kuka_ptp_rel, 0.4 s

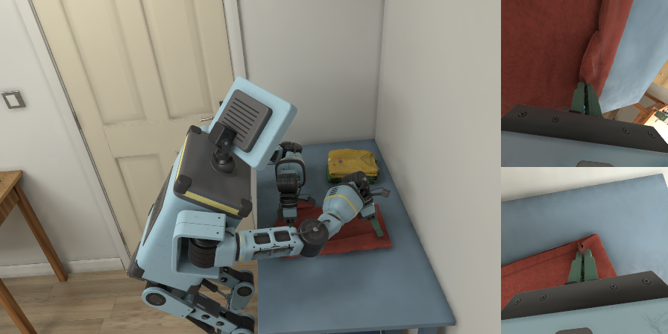R joints 109 -8 -74 53 34 -105 58, 660 -25 29, 37 -44 -82, -18 -90 39, 2. L joints 100 26 -76 131 72 -78 100, 340 -24 33, -2 -48 -88, 0 -88 48, 4. Torso joints 320. Base. Camera 315 -1152 1157, -7 82 -57, 99 0 -11

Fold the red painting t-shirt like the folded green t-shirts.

R: PTP_REL {A1 0.03, A2 -0.32, A3 0.01, A4 -0.38, A5 -0.05, A6 0.07, A7 0.00}
R: GRIP(0.0)
L: PTP_REL {A1 -0.18, A2 1.89, A3 0.57, A4 0.95, A5 0.77, A6 0.12, A7 -0.94}
L: GRIP(6.1)
